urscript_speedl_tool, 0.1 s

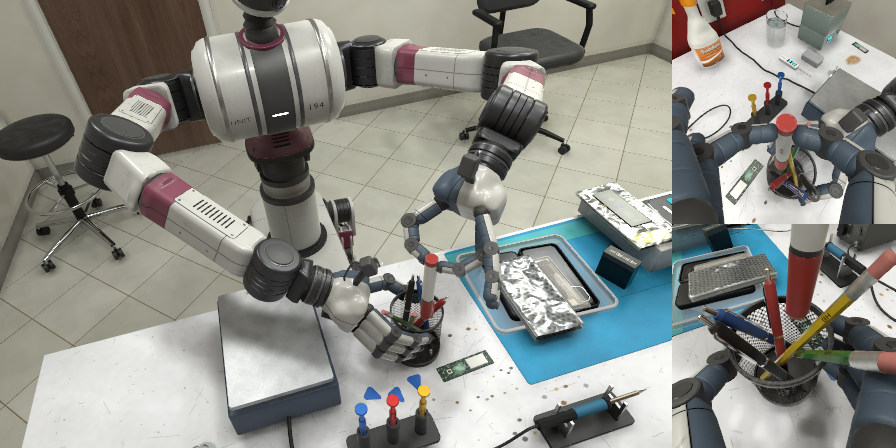R 70 597 442, 88 47 -9, -10 0 -99, 74, tips 0 -48 145, 23 43 147, 0 44 147, -23 44 147. L 87 448 414, -54 53 -66, -79 -4 61, 11, tips 0 16 129, 23 -84 142, 0 -12 131, -23 -84 142. Camera 670, -5 66 75, 100 8 0

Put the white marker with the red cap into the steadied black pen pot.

speedl(in_tool([0.000, 0.000, 0.000, 0.00, 0.00, 0.00]), a=5) # right
rq_move(136) # right
set_thumb([0.000, 0.000, 0.000]) # right
set_index([0.000, 0.000, 0.000]) # right
set_middle([0.000, 0.000, 0.000]) # right
set_ring([0.000, 0.000, 0.000]) # right
speedl(in_tool([-0.109, -0.007, 0.065, 0.00, 0.00, 0.00]), a=5) # left
rq_move(255) # left
set_thumb([0.000, 0.000, 0.000]) # left
set_index([0.000, 0.000, 0.000]) # left
set_middle([0.000, 0.000, 0.000]) # left
set_ring([0.000, 0.000, 0.000]) # left
